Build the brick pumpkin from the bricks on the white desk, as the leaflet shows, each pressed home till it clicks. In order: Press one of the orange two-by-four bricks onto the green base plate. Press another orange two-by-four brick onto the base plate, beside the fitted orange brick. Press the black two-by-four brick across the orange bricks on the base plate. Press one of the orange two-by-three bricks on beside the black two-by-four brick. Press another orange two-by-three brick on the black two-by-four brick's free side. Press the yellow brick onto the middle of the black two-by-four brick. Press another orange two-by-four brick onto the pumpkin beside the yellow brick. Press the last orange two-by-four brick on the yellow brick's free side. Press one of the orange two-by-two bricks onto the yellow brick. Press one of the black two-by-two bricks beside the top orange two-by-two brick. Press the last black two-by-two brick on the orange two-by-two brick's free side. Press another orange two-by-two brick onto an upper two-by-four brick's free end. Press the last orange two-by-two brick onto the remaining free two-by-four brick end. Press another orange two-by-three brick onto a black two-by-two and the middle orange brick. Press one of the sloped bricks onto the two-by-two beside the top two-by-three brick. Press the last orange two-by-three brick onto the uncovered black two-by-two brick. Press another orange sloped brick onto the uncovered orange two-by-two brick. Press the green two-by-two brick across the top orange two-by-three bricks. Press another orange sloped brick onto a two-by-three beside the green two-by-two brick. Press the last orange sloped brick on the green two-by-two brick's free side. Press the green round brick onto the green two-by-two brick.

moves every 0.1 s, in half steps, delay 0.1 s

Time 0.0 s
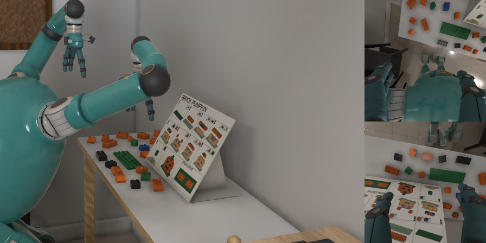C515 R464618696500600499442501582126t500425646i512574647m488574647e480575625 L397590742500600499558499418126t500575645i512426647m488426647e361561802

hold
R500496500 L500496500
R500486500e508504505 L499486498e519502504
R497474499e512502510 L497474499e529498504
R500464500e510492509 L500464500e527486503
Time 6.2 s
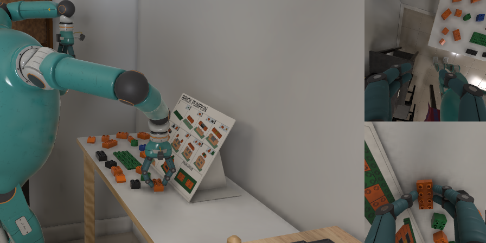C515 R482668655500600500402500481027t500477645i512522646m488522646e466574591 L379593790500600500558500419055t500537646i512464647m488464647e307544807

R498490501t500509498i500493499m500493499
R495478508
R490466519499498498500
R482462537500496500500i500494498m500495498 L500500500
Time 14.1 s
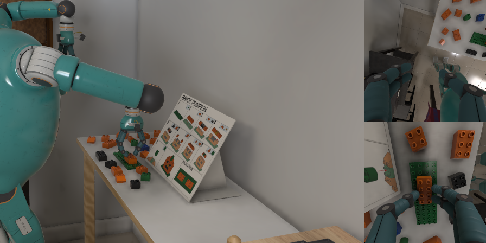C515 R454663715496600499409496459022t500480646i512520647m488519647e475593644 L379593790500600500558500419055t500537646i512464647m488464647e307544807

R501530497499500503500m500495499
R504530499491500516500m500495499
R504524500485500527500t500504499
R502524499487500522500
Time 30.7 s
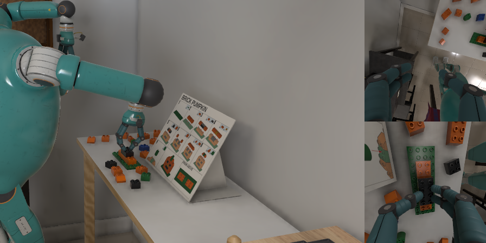C515 R451660722484598493410482460015t500486642i512519646m488519646e474591654 L379594790500600500558500419055t500537646i512464647m488464647e307545807

R499478498t500476503i500516501m500517501
R500466500m500511500
R500462500t500494500i500505500
R500466500t500499500
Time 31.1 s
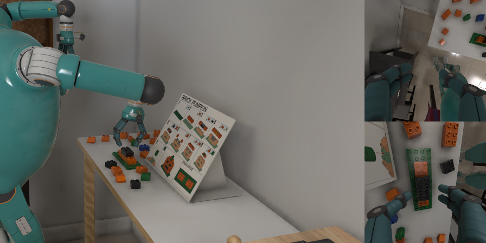C515 R450654722483598493410481460055t500463646i512534647m488535647e475589654 L379593790500600501558500419055t500537646i512464647m488464647e307545807

R500474500
R500486500t500501500
R500496500
hold
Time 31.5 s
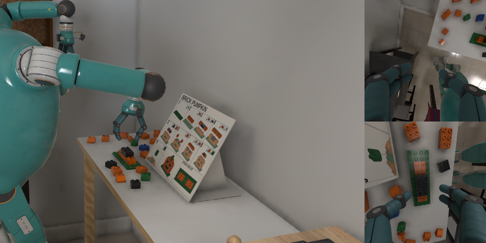C515 R450649722483598492410481460056t500463646i512536647m488536647e476586654 L379593790500600500558500419055t500537646i512464647m488464647e307545807

hold
B501499496
B502495485
B505491469
R503502497 B507486454
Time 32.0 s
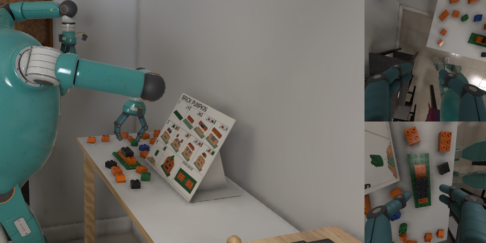C515 R452649719483598493409481462056t500463646i512536647m488536647e476586651 L383593789500600500556500417055t500537646i512464647m488464647e310545807

B508482442
B509479434
B510479431
B510479432
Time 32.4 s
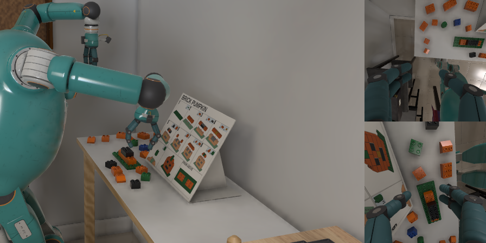C515 R466649696482598496404481479056t500463646i512536647m488536647e476586627 L411593777500600500540500408055t500537646i512464647m488464647e339545809

B509481437
B507484447
B505488461
B503493477
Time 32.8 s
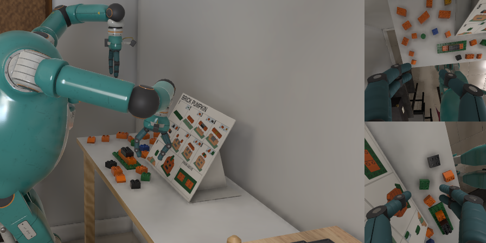C515 R475650671481598500402481497056t500463646i512536647m488536647e472586600 L435593761500600500523500403055t500537646i512464647m488464647e372545805

hold
hold
hold
hold
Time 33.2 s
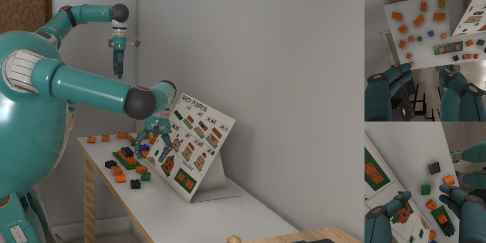C515 R475649668481598500402481499056t500463646i512536647m488536647e471586595 L438593759500600500520500402055t500537646i512464647m488464647e378545803

hold
hold
hold
R499492492 L505510507500494500500
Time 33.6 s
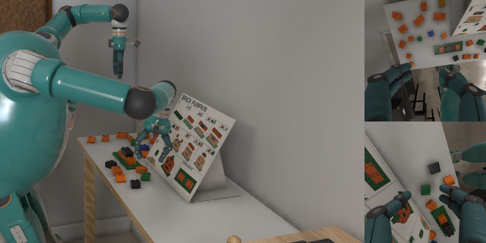C515 R475649668481598500402481499056t500463646i512536647m488536647e471586595 L438593759500600500520500402055t500537646i512464647m488464647e378545803

R497482482499502498500 L510520515500488500500
R495468465500504496500 L522538528500478500500
R495454448500506496500 L530556540500466500500
R494438434500506496500 L540572553500454500500
